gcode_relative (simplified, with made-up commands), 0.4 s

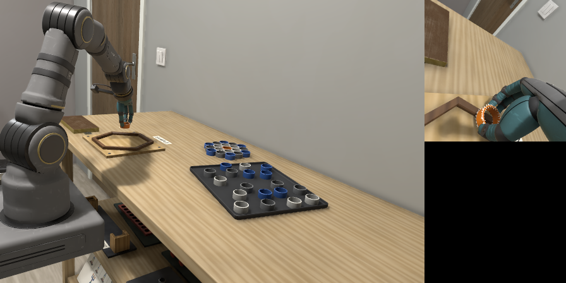R 412 349 58, 0 0 -100, 71 71 0, 26, tips 13 21 104, 18 58 105, 4 59 105. Base. Camera -85 -771 374, 60 75 -28, 79 -60 10

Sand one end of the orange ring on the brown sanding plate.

G91 G1 X-47.7 Y76.1 Z-4.1 A-0.3 B0.0 C7.6 S11.1
